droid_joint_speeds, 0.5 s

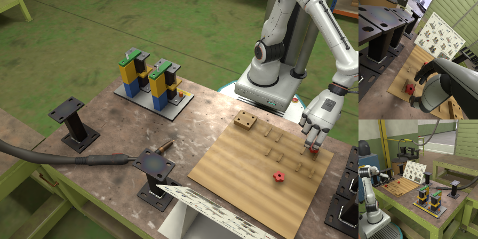R joints -53 3 111 -58 64 63, 465 358 79, -1 -1 -100, 99 -13 0, 51, tips 22 30 176, 34 103 178, 9 103 178, -14 58 94, -30 56 84. Torso joints 172. Base. Camera 1283 312 981, -53 -39 -76, -54 84 -5

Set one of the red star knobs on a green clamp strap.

[0.01, 0.00, 0.00, 0.00, -0.01, 0.00, 0.62, 0.000, 0.000, 0.000, 0.000, 0.000, 0.000, 0.000, 0.000, 0.000, 0.000, 0.000, 0.000, 0.000, 0.000, 0.000, 0.000, 0.000, 0.000, 0.000]
